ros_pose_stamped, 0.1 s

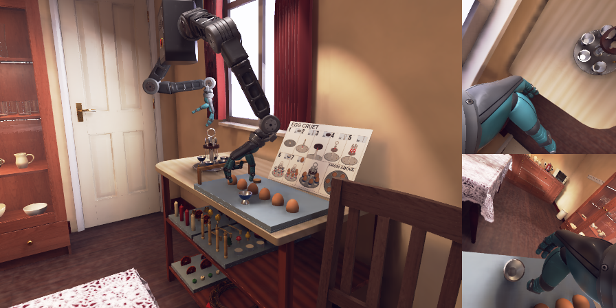R 118 -634 106, -1 0 -100, -98 20 1, 59, tips 15 10 125, 24 84 126, 6 84 125, -10 40 66. L 143 241 243, -69 11 -71, -71 5 70, 96, tips 15 12 123, 21 -106 124, 4 -106 125, -13 -107 122. Base. Camera -224 -1690 436, 27 94 -21, 96 -28 -1
right_pose: {position: {x: 0.1176, y: -0.6340, z: 0.1060}, orientation: {x: 0.631, y: -0.776, z: -0.003, w: 0.005}}
right_gripper: {position: 0.0590}
right_thumb: {thumb_x: 0.0152, thumb_y: 0.0097, thumb_z: 0.1246}
right_index: {index_x: 0.0241, index_y: 0.0839, index_z: 0.1256}
right_middle: {middle_x: 0.0062, middle_y: 0.0836, middle_z: 0.1254}
right_ring: {ring_x: -0.0097, ring_y: 0.0404, ring_z: 0.0655}
left_pose: {position: {x: 0.1431, y: 0.2410, z: 0.2428}, orientation: {x: 0.622, y: -0.685, z: -0.295, w: 0.240}}
left_gripper: {position: 0.0960}
left_thumb: {thumb_x: 0.0151, thumb_y: 0.0120, thumb_z: 0.1231}
left_index: {index_x: 0.0211, index_y: -0.1057, index_z: 0.1242}
left_middle: {middle_x: 0.0040, middle_y: -0.1062, middle_z: 0.1253}
left_ring: {ring_x: -0.0125, ring_y: -0.1069, ring_z: 0.1216}
base: {forward: 0.0000, left: 0.0000, turn_left: 0.000}

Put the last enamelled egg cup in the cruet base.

right_pose: {position: {x: 0.1225, y: -0.6636, z: 0.0920}, orientation: {x: 0.618, y: -0.787, z: -0.003, w: 0.004}}
right_gripper: {position: 0.0594}
right_thumb: {thumb_x: 0.0154, thumb_y: 0.0104, thumb_z: 0.1245}
right_index: {index_x: 0.0240, index_y: 0.0841, index_z: 0.1256}
right_middle: {middle_x: 0.0061, middle_y: 0.0837, middle_z: 0.1254}
right_ring: {ring_x: -0.0097, ring_y: 0.0404, ring_z: 0.0657}
left_pose: {position: {x: 0.1431, y: 0.2415, z: 0.2428}, orientation: {x: 0.622, y: -0.685, z: -0.295, w: 0.240}}
left_thumb: {thumb_x: 0.0150, thumb_y: 0.0119, thumb_z: 0.1231}
left_index: {index_x: 0.0211, index_y: -0.1056, index_z: 0.1242}
left_ring: {ring_x: -0.0126, ring_y: -0.1069, ring_z: 0.1215}
